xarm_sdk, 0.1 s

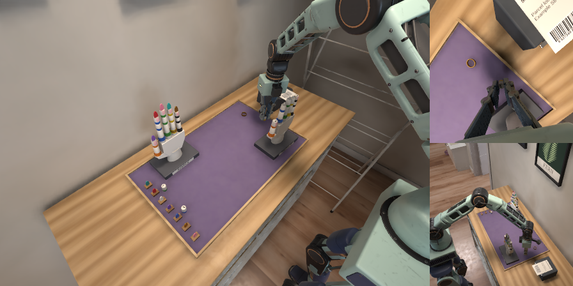R 558 -227 55, 1 0 -100, -53 -85 0, 14. Base. Camera 219 416 658, 47 -47 -75, -71 -71 0
arm.set_servo_cartesian([558.5, -227.0, 55.0, -179.8, -0.3, -32.0])
arm.set_gripper_position(84)
base.move(0.0, 0.0, 0.0)

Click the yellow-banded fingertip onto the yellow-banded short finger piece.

arm.set_servo_cartesian([552.9, -225.2, 102.1, -180.2, 0.0, -26.5])
arm.set_gripper_position(2)
base.move(-0.1, 0.0, 0.0)
